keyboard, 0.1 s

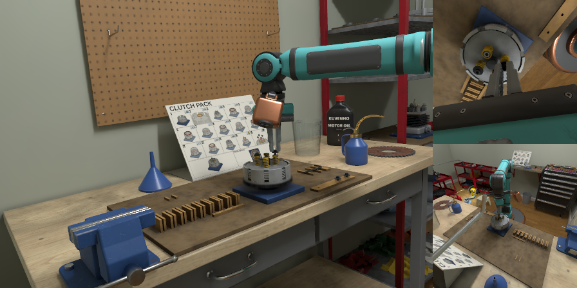R 150 215 1012, 0 100 0, 99 0 -17, 8. Camera 361, -1 19 98, 100 8 0

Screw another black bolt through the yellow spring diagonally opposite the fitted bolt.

> f1 x7
